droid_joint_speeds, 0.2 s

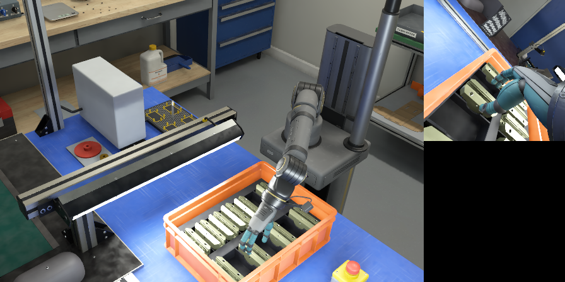R joints -34 50 -2 53 -28 45 48, 623 306 108, 7 0 -100, 100 1 7, 51, tips 13 8 105, 18 71 106, 3 72 105. Torso joints 511. Base. Camera 1278 831 1051, -55 -59 -59, -75 66 3

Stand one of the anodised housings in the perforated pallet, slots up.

[-0.02, 0.08, -0.06, 0.12, -0.04, -0.19, 0.11, 0.36, 0.000, 0.000, 0.000, 0.000, 0.000, 0.000, 0.000, 0.000, 0.000, 0.000, 0.000, 0.000, 0.00]
